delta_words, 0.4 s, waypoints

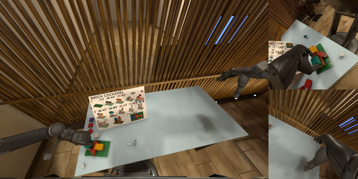R 468 316 324, 0 100 0, 0 0 100, 96, tips 15 -12 123, 21 106 124, 4 106 125, -13 107 122, -28 104 102. L -309 676 150, 0 100 0, -100 1 4, 14, tips 16 -27 124, 17 -67 125, 7 -45 62, -10 -43 56, -22 -42 51. Base. Head 0 46. Camera 760, 0 72 70, 100 0 0

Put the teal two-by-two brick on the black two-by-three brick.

R right 0 tipaway 0 L down 2 near 1 tipaway 0 close 14t499495499i498505499m500500500r500500500l501501500 B500500500 E500500
